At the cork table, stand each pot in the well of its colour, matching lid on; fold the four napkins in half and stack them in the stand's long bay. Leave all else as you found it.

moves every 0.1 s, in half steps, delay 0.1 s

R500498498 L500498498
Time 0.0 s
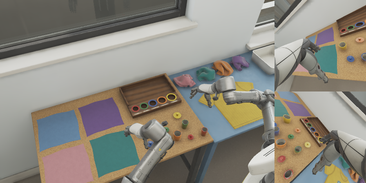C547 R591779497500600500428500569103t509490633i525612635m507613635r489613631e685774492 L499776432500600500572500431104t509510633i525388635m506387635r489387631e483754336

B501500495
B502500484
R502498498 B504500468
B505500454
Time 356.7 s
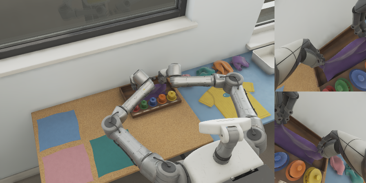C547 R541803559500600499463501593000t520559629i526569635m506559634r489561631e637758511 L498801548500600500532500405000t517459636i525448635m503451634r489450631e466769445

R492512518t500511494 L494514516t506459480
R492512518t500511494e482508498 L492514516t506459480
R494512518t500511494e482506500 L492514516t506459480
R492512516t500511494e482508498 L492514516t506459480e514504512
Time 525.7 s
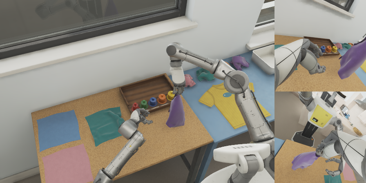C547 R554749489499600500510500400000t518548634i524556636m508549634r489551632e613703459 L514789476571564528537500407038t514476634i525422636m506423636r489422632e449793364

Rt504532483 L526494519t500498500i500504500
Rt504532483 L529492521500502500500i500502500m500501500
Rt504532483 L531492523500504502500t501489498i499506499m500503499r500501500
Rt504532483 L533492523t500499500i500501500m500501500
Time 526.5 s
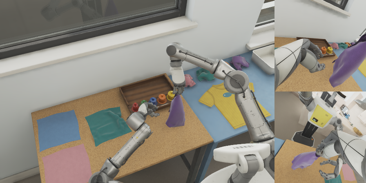C547 R554749489499600500510500400000t518548634i524556636m508549634r489551632e613703459 L526787486573564525532500405026t515470634i525428635m506428635r489427631e455794379

Rt504532483 L533492523502502500500t500501500
Rt504532483 L531494523500502500500
Rt504532483 L531496523500504500500
Rt504532483 L533500521
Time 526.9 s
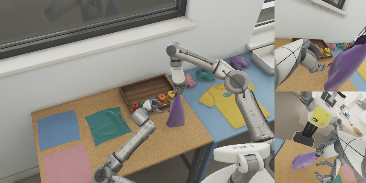C547 R554749489499600500510500400000t518548634i524556636m508549634r489551632e613703459 L532786492573564523531500405028t515471634i525427635m506427635r489427631e459794387

Rt504532483 L532506517e517500528
Rt504532483 L530510513500500502500e517504524
Rt504532483 L530514511
Rt504532483 L530518509
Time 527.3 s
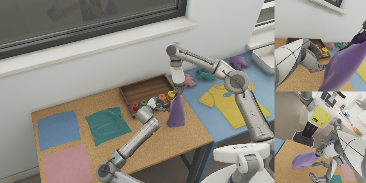C547 R554749489499600500510500400000t518548634i524556636m508549634r489551632e613703459 L539788495573565522529500404028t515472634i525427635m506427635r489427631e462794393

Rt504532483 L530522507
Rt504532483 L528522507
Rt504532483 L528522505
Rt504532483 L526518505
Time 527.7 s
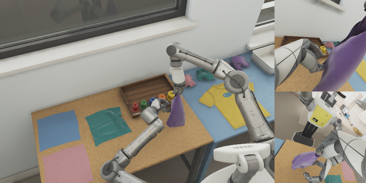C547 R554749489499600500510500400000t518548634i524556636m508549634r489551632e613703459 L545793498573565522529500404028t515472634i525427635m506427635r489427631e467798396

Rt504532483 L522514503
Rt504532483 L514510504
Rt504532483 L510506502
Rt504532483 L506502500
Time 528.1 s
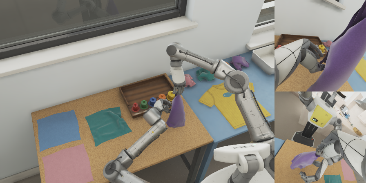C547 R555749489499600500510500400000t518548634i524556636m508549634r489551632e613703459 L549796499573565522529500404028t515472634i525427635m506427635r489427631e470801398

Rt504532483 L504500498
Rt504532483
Rt504532483
Rt504532483
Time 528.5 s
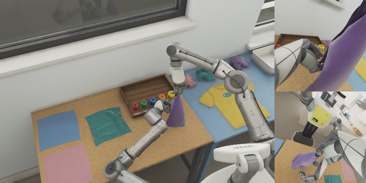C547 R555749489499600500510500400000t518548634i524556636m508549634r489551632e613703459 L549797499573565523529500404028t515472634i525427635m506427635r489427631e470802398

Rt504532483
Rt504532483
Rt504532483 L500498498
Rt504532483
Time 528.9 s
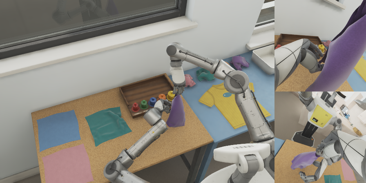C547 R555749489499600500510500400000t518548634i524556636m508549634r489551632e613703459 L549797499573565523529500404028t515472634i525427635m506427635r489427631e470802398

Rt504532483
Rt504532483
Rt504532483
Rt504532483
Rt504532483
Rt504532483 Lt500498500i500501500m500502500r500502500
Rt504532483 L504500498t501495500i500504500m500505500r500504500
Rt504532483 L506502498r500504500
Rt504532483 L508502498500502498500t501496500i500504500m500505500r500504500
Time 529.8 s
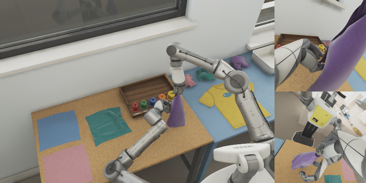C547 R555749489499600500510500400000t518548634i524556636m508549634r489551632e613703459 L549797499573565523529500404022t515468634i525430635m506431635r489430631e470802398

Rt504532483 L508502498t501497500i500504500m500505500r500504500
Rt504532483 L508502498t500497500i500504500m500505500r500504500
Rt504532483 L506502498t500497500i500504500m500505500r500504500
Rt504532483 Lt501497500i500504500m500505500r500504500
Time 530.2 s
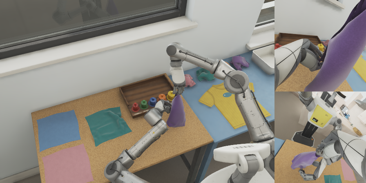C547 R555749489499600500510500400000t518548634i524556636m508549634r489551632e613703459 L550798498574564522529500404012t516464634i525435635m506437635r489435631e471803398

Rt504532483 Lt501497500i500504500m500505500r500504500
Rt504532483 Lt501497500i500504500m500505500r500504500
Rt504532483 Lt501497500i500505500m500505500r500504500
Rt504532483 Lt501497500i500505500m500505500r500505500
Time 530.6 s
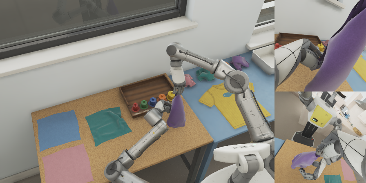C547 R555749489499600500510500400000t518548634i524556636m508549634r489551632e613703459 L550798498574564522529500404003t517461634i525440635m506443636r489440631e471803398

Rt504532483 Lt501497501i500505500m500505500r500505500
Rt504532483 Lt501497501i499505500r500505500
Rt504532483 Lt501495500i499505499r500505500
Rt504532483 Lt501493500i499505499
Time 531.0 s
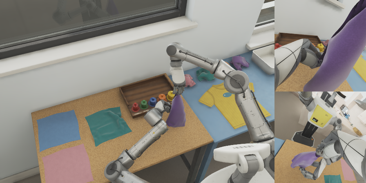C547 R555749489499600500510500400000t518548634i524556636m508549634r489551632e613703459 L550798498574564522529500404000t517459635i525444636m506447636r489446631e471803398

Rt504532483 Lt501492500
Rt504532483 Lt502486495i498507497m500506497
Rt504532483 Lt504472488i496516494m500510495
Rt504532483 Lt505461479i494523489m499513492
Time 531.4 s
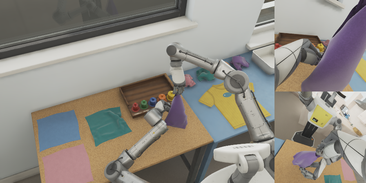C547 R555749489499600500510500400000t518548634i524556636m508549634r489551632e613703459 L550798498574564522529500404000t517457636i525445636m507447637r489449631e471803398

Rt504532483 Lt505461480
Rt504532483 Lt505462480
Rt504532483 Lt505463481
Rt504532483 Lt505463481m499511494
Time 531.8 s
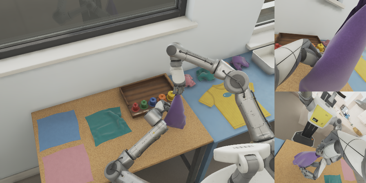C547 R555749489499600500510500400000t518548634i524556636m508549634r489551632e613703459 L550798498574564522529500404000t518455635i526446636m507449635r489449631e471803398

Rt504532483 Lt505463481
Rt504532483 Lt505463481
Rt504532483 Lt505463481
Rt504532483 Lt505463481
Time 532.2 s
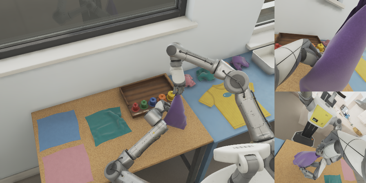C547 R555749489499600500510500400000t518548634i524556636m508549634r489551632e613703459 L550798498574564522529500404000t518454635i526445636m504451634r489449631e471803398

Rt504532483 Lt505463481
Rt504532483 Lt505463481
Rt504532483 Lt505463481
Rt504532483 Lt505464481
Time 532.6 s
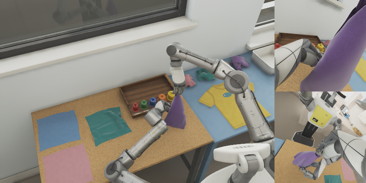C547 R555749489499600500510500400000t518548634i524556636m508549634r489551632e613703459 L550798498574564522529500404000t518454635i526445636m504452634r489449631e471803398

Rt504532483 Lt505464481
Rt504532483 Lt505463481
Rt504532483 Lt505463481
Rt504532483 Lt505463481
Rt504532483 Lt505464481
Rt504532483 Lt505464481
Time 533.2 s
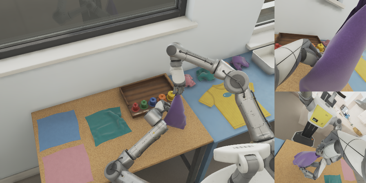C547 R555749489499600500510500400000t518548634i524556636m508549634r489551632e613703459 L550798498574564522529500404000t518454635i526445636m504452634r489449631e471803398

Rt504532483 Lt505463481
Rt504532483 Lt505463481
Rt504532483 Lt505463481
Rt504532483 Lt505464481
R502500498502504500500t504532483 Lt505464481
R502500500502510498500t504532483e504514512 L500500500500498502500t505463481
R504500502500516500500t504532483 L498502500t505463481
R504504504498522502500t504532483e518518520 L496502502500500502500t505463481
R502504504500528500500t504532483e525520521 L494502500500500504500t505464481
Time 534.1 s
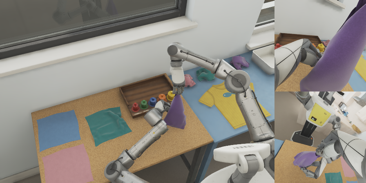C547 R555750490500600500503500400000t518548634i524556636m508549634r489551632e616704461 L550798499573565522529500404000t518454635i526445636m504452634r489449631e471803398

R502504504500532500500t504532483e533520523 L488502498498500506500t505464481
R502504504500534502500t504532483e539520523 L482502494498500506500t505463481
R502506506500536502500t504532483e541522525 L478500493498498508500t505463481
R502506506500538502500t504532483e543524525 L476498491496498510500t505463481
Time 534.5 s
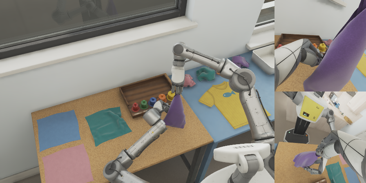C547 R554751491500600500480500402000t518548634i524556636m508549634r489551632e623707465 L547799499571567522529500404000t518454635i526445636m504453634r489449631e469801397

R502504506500538502500t504532483e543526523 L472494489496500512500t505464481
R502504506500538502500t504532483e543528523 L470492487496500514500t505464481
R502506506500538502500t504532483e541528523 L466490487494498514500t505464481
R502506506500536502500t504532483e539530521 L464488485494498516500t505464481
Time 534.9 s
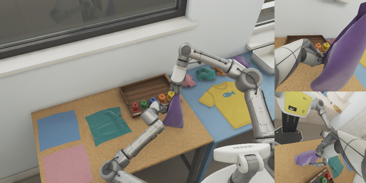C547 R554752493500600500453500412000t518548634i524556636m508549634r489551632e634711469 L540799496564574521530500405000t518454635i526445636m504453633r489449631e465796395

R502506506500536502500t504532483e536530519 L464482483494498516500t505464481
R500504506500538502500t504532483 L464478483494498516500t505464481
R502506504500538502500t504532483 L464476483494498518500t505464481
R502504504500536500500t504532483 L464472483494498518500t505464481
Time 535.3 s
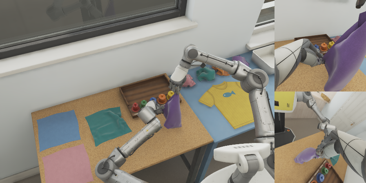C547 R554754495500600500430500428000t518548634i525556636m508549634r489551632e643716472 L532796493555581518532500405000t518454635i526445636m504453633r489449631e461789393

R502504506500536500500t504532483 L466470483492498520500t505464481
R500506506500536502500t504532483 L466466483492500520500t505464481
R502506506502538502500t504532483 L468464485492500518500t505464481
R502506506502538502500t504532483 L472462485492498518500t505465481
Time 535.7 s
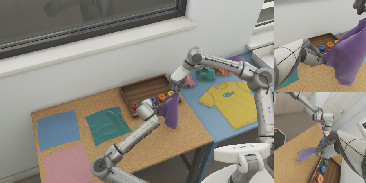C547 R554756496500600500413500450000t518548634i525556636m508549634r489551632e650714471 L523791490543589515533500406000t518453635i526443636m504453633r489449631e457779392

R502504506500536502500t504532483 L474458487492498520500t504466482m501505497
R502504508500536500500t504532483e516480488 L476458489492498520500t504466482i493525488
R502506506500536500500t504532483e512474484 L478458491492498520500t504466482
R500506506502538502500t504532483 L482456490494498518500t504466482
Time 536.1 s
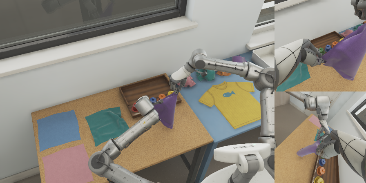C547 R554757498500600500403500476000t518548634i525556636m508549634r489551632e656710469 L516783487530595511534500406000t518452634i526442637m504454633r489449631e456768393

R500506504502538502500t504532483 L486458490494498518500t504467482
R502506506502536500500t504532483 L488458494494498516500t504466482e506452512
R502504506502536500500t504532483 L490460496492500516500t504466482e510456516
R500504506500538500500t504532483 L494462496494500514500t504467482e512462516
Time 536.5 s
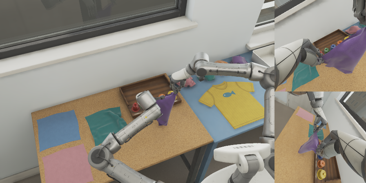C547 R554759500500600500400500507000t518548634i525556636m508549634r489551632e659702464 L511773485516598506536500407000t518451634i527443637m505454633r489449631e457756396

R500506506500538500500t504532483 L496466498494498514500t504467482e514468518
R500506506502536500500t504532483 L496466500494498514500t504467482
R502504506502536500500t504532483e481460474 L498472500496498512500t504467482
R502504506502536500500t504532483 L500478500496498510500t504467482
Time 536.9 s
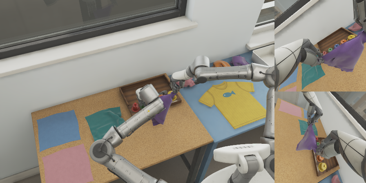C547 R553760502500600500405500532000t518548634i525556636m508549634r489551632e658697459 L510767485507600503537500407000t518451634i527443637m505455632r489449631e459750398

R500504504502536500500t504532483 L500482502498500508500t504467482
R500506504502538500500t504532483 L500488504498500506500t504467482
R500506506502538500500t504532483 L500492504t504467482
R500506506500536500500t504532483 L502498504500500502500t504467482
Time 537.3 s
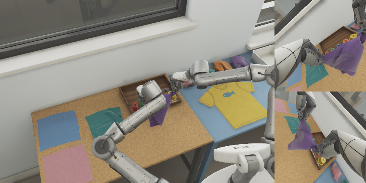C547 R553762503500600500418500557000t518548634i525556636m508549634r489551632e653688453 L509763486501600501537500407000t518451634i527442637m505455632r489449631e462746401

R500506506500538500500t504532483e468486489 L502502506500500502500t504467482
R500506506502538500500t504532483e480502504 L500504508t504467482
R500506506502536500500t504532483e484510512 L500506506t504467482
R502506506500534500500t504532483 L502506506t504467482
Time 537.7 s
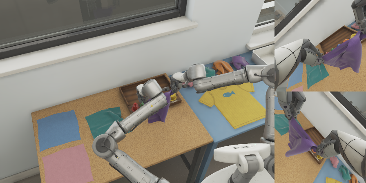C547 R553763505500600500436500577000t518548634i525556636m508549634r489551632e647685450 L509763487500600500537500407000t518451634i527442637m505455632r489449631e463746402

R502506506500532500500t504532483 L500504504t504467482
R500504504502526500500t504532483 L500502502t504467482
R500502502502520500500t504532482 L500500502t504467482
R500500500500514500500t504532482 L502500502t504467482
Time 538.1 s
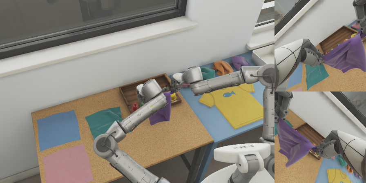C547 R553765507500600500456500590000t518548634i525556636m508549634r489551632e643684449 L509765489500600500537500407000t518451634i527442637m505455632r489449631e463747403

R502498500500508500500t504532483 L502500500t504467482
Rt504532483 Lt504467482
Rt504532483 Lt504467482
Rt504532483 Lt504467482
